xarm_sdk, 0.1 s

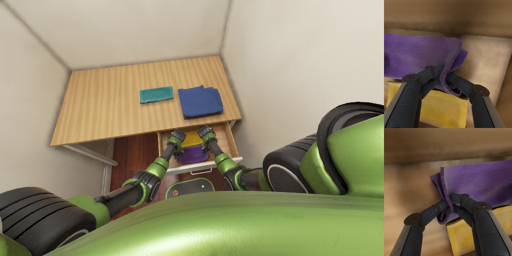R 369 -178 711, -17 24 -96, 9 97 23, 2, tips 0 -9 145, 12 11 146, -12 9 146. L 378 18 711, -19 -22 -96, 0 97 -23, 2, tips 0 5 144, 12 -14 147, -12 -14 147. Base. Head -12 64. Camera 93 -14 1712, 43 -9 -90, -21 -98 0
right.set_servo_cartesian([369.4, -178.3, 711.0, 166.7, -10.5, 177.3])
right.set_gripper_position(13)
right.move_thumb(0.0, -9.2, 144.9)
right.move_index(11.5, 11.0, 146.4)
right.move_middle(-11.5, 8.7, 146.3)
left.set_servo_cartesian([377.6, 18.3, 711.3, -166.6, -10.7, 177.2])
left.set_gripper_position(14)
left.move_thumb(0.0, 5.2, 144.3)
left.move_index(11.5, -14.0, 146.7)
left.move_middle(-11.5, -13.9, 146.7)
base.move(0.0, 0.0, 0.0)
head.move(-12.1, 63.9)

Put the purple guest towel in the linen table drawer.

right.set_servo_cartesian([368.0, -178.1, 691.9, 167.2, -10.1, 177.3])
right.set_gripper_position(0)
right.move_thumb(0.0, 1.8, 139.8)
right.move_index(11.5, 1.4, 142.6)
right.move_middle(-11.5, -0.2, 142.5)
left.set_servo_cartesian([376.0, 18.1, 692.2, -167.6, -10.0, 177.4])
left.set_gripper_position(0)
left.move_thumb(0.0, -5.4, 139.3)
left.move_index(11.5, -4.2, 143.0)
left.move_middle(-11.5, -4.0, 142.9)
base.move(-0.2, -0.1, 0.0)
